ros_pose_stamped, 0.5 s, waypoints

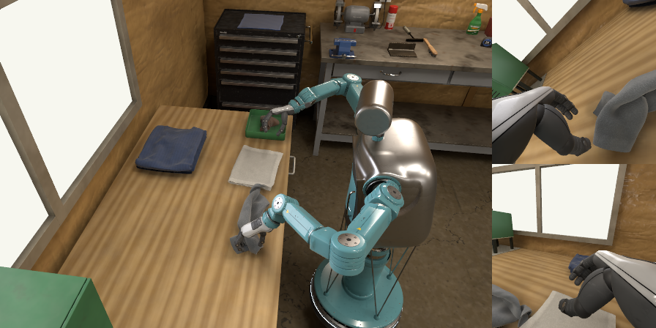R 504 -205 1033, 20 65 -73, 97 -3 25, 39, tips 15 20 124, 21 74 125, 4 74 125. L 518 322 901, 2 1 -100, -94 -34 -2, 49, tips 15 -15 125, 21 -79 125, 4 -79 126. Base. Camera 409 1161 1979, 12 -76 -64, -99 -16 1
right_pose: {position: {x: 0.5040, y: -0.2048, z: 1.0328}, orientation: {x: -0.636, y: -0.679, z: -0.331, w: 0.160}}
right_gripper: {position: 0.0395}
right_thumb: {thumb_x: 0.0148, thumb_y: 0.0197, thumb_z: 0.1242}
right_index: {index_x: 0.0211, index_y: 0.0740, index_z: 0.1250}
right_middle: {middle_x: 0.0036, middle_y: 0.0743, middle_z: 0.1255}
left_pose: {position: {x: 0.5177, y: 0.3221, z: 0.9005}, orientation: {x: -0.819, y: 0.574, z: -0.005, w: 0.007}}
left_gripper: {position: 0.0494}
left_thumb: {thumb_x: 0.0149, thumb_y: -0.0147, thumb_z: 0.1245}
left_index: {index_x: 0.0208, index_y: -0.0790, index_z: 0.1251}
left_middle: {middle_x: 0.0037, middle_y: -0.0792, middle_z: 0.1256}
base: {forward: 0.0000, left: 0.0000, turn_left: 0.000}

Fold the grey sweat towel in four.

right_pose: {position: {x: 0.5043, y: -0.2048, z: 1.0325}, orientation: {x: -0.636, y: -0.679, z: -0.330, w: 0.160}}
right_gripper: {position: 0.0392}
right_thumb: {thumb_x: 0.0151, thumb_y: 0.0199, thumb_z: 0.1242}
right_index: {index_x: 0.0210, index_y: 0.0741, index_z: 0.1249}
right_middle: {middle_x: 0.0037, middle_y: 0.0743, middle_z: 0.1254}
left_pose: {position: {x: 0.5337, y: 0.3118, z: 0.9678}, orientation: {x: -0.708, y: 0.705, z: -0.030, w: 0.030}}
left_gripper: {position: 0.0461}
left_thumb: {thumb_x: 0.0150, thumb_y: -0.0166, thumb_z: 0.1241}
left_index: {index_x: 0.0208, index_y: -0.0780, index_z: 0.1251}
left_middle: {middle_x: 0.0037, middle_y: -0.0778, middle_z: 0.1256}
